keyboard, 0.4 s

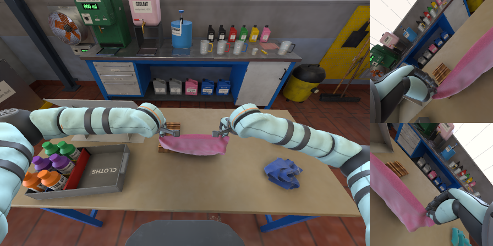R 151 439 349, 0 100 -2, 0 2 100, 0, tips 10 40 101, 18 44 104, 5 48 105. L -88 439 351, -1 100 -2, -1 -2 -100, 0, tips 11 -39 102, 18 -46 104, 2 -46 104. Base. Head 0 45. Camera 1504, 0 72 69, 100 0 0

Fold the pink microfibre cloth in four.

R> f19 s38 k2 L> f19 s38 k2
